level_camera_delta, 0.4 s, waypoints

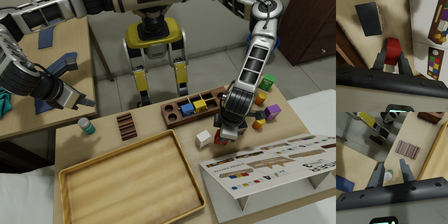R -286 492 348, 25 91 35, 81 0 -59, 37. L 164 633 279, 0 100 0, -21 0 -98, 28. Base. Camera 1471, -4 86 51, 100 5 0

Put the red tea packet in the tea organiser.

L499472504500496500472 B500500500
